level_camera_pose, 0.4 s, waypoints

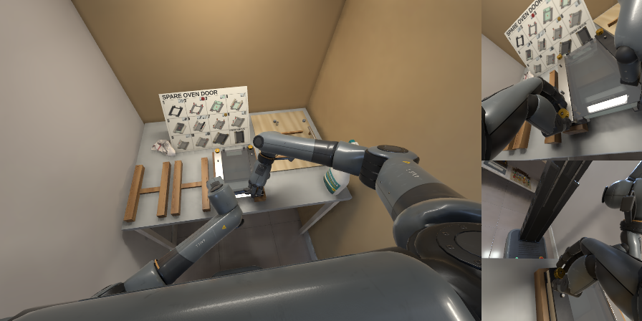R 81 710 349, 0 100 0, -49 0 -87, 24, tips 16 26 124, 25 67 125, 6 67 125, -13 40 67. L -82 709 325, 1 100 0, 42 0 -91, 22, tips 17 -28 124, 25 -67 125, 6 -66 125, -13 -40 67. Base. Camera 760, 0 82 57, 100 0 0
R520678337500600500451500413024t500500500i500500500m500500500r500500500 L479677331501600500542500409022t500500500i500500500m500500500r500500500 B500500500

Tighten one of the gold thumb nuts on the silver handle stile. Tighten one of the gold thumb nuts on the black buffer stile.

R520678337501600500455500411024t500500499 L479677331500600501547500412022i500501500
